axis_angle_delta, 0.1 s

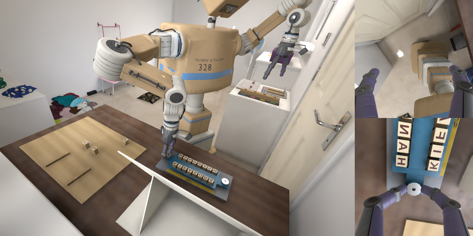R 274 -348 782, 0 0 -100, 57 -82 0, 23, tips 0 -20 146, 0 20 146. L 308 201 1090, 0 0 -100, 0 -100 0, 126, tips 0 75 146, 0 -74 147. Base. Camera 693 -632 1292, -68 50 -54, 54 84 10

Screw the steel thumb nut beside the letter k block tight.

right position: 0.0 0.0 0.0; rotation: 0.01 0.01 -1.00 9.1; gripper: 0.5; thumb: 0.0 2.8 -1.4; index: 0.0 -4.0 -2.4
left position: 0.0 0.0 0.0; rotation: 0.12 -0.99 -0.04 0.1
